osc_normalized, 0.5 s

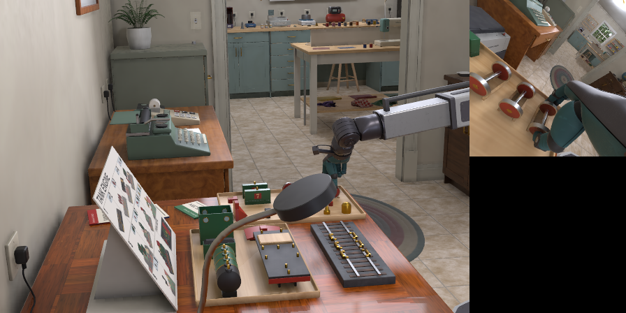R 695 -175 35, 0 0 -100, -13 -99 0, 51, tips 15 13 122, 24 79 123, 6 79 123, -8 31 75, -18 31 67. Base. Camera 1399 1591 659, -21 -94 -26, -97 23 -3

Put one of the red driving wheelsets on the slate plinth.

[-0.001, 0.001, 0.151, 0.000, 0.000, 0.000, 0.24, 0.001, 0.027, -0.007, 0.001, -0.021, -0.005, 0.001, -0.027, -0.002, 0.002, -0.011, -0.035, 0.006, -0.006, -0.044, 0.000, 0.000, 0.000]
